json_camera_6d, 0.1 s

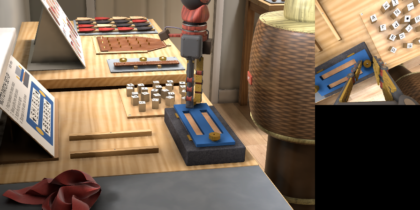R 92 -20 1413, -1 93 36, 26 -35 90, 38. Camera 555, 1 -93 -36
{"arm": {"position": [0.092, -0.020, 1.413], "rotation": [-0.966, -0.106, 0.235, 0.258, -0.347, 0.902], "gripper": 0.038}}

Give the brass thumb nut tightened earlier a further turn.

{"arm": {"position": [0.092, -0.020, 1.413], "rotation": [-0.966, -0.103, 0.236, 0.258, -0.348, 0.901], "gripper": 0.000}}
